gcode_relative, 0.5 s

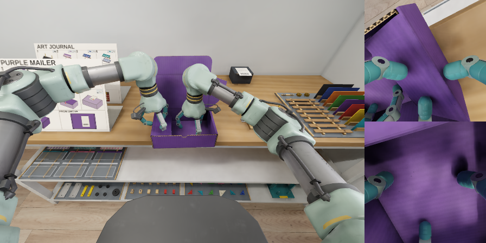R 559 -45 17, -1 0 -100, -73 68 1, 86, tips 0 -51 147, 44 25 147, -45 26 146. L 537 95 62, 0 -10 -99, -3 99 -10, 47, tips 0 31 132, 27 -15 132, -27 -16 132. Base. Head 0 43. Camera 107 0 474, 73 0 -68, 0 -100 0

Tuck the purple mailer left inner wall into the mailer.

T1 G91 G1 X-0.1 Y-0.5 Z0.1 A0.0 B0.0 C0.0 S70.6
T1 M100 (index) -1.1 0.6 0.0
T1 M100 (middle) 0.9 -0.9 0.2
T2 G91 G1 X0.7 Y-0.3 Z-1.9 A2.7 B0.0 C0.0 S48.7
